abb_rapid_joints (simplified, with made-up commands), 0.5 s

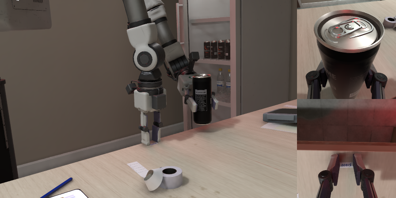R joints 99 -11 87 -161 15 34, 528 -153 16, -5 4 -100, 66 75 0, 23. L joints 85 -14 60 117 -53 23, 667 -70 84, 38 -84 -38, -91 -41 0, 50. Torso joints 773. Camera 705 -998 311, -20 96 -21, 98 19 -6
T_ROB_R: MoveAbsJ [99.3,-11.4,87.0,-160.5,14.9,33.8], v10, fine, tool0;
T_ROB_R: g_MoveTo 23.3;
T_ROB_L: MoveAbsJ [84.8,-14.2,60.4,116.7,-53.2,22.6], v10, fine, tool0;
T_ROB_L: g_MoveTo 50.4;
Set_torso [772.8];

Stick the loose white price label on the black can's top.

T_ROB_R: MoveAbsJ [98.6,-10.9,86.8,-162.3,15.0,35.3], v20, fine, tool0;
T_ROB_R: g_MoveTo 22.9;
T_ROB_L: MoveAbsJ [84.9,-14.3,60.5,116.7,-53.2,22.7], v10, fine, tool0;
T_ROB_L: g_MoveTo 42.3;
